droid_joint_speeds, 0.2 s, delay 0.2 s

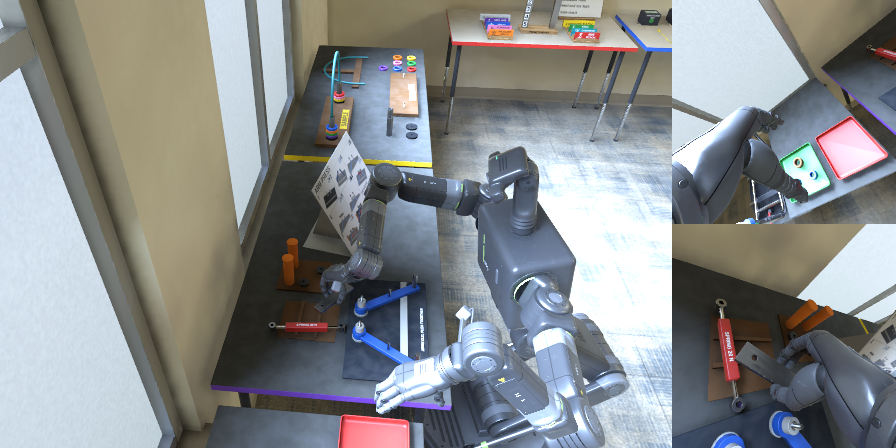R joints 110 14 -106 92 70 -98 125, 551 -69 113, 0 0 -100, 66 -75 1, 27, tips 15 26 124, 23 68 125, 6 68 125, -10 41 57, -21 40 52. L joints 111 76 -55 91 91 -99 4, 451 460 371, 0 0 -100, -98 21 0, 96, tips 15 12 123, 21 -106 124, 4 -106 125, -13 -107 122, -28 -104 102. Torso joints 185. Base. Camera 664 1043 1313, -8 -77 -63, -99 10 0

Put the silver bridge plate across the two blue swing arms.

[0.09, 0.21, 0.06, 0.63, -0.19, 0.28, -0.48, 0.87, 0.000, 0.000, 0.000, 0.000, 0.000, 0.000, 0.000, 0.000, 0.000, -0.002, 0.006, -0.004, 0.000, 0.000, 0.000, 0.00, 0.00, 0.00, 0.00, 0.00, 0.00, 0.00, 0.00, 0.000, 0.000, 0.000, 0.000, 0.000, 0.000, 0.000, 0.000, 0.000, 0.000, 0.000, 0.000, 0.000, 0.000, 0.000, 0.001, 0.000, 0.000, 0.00]
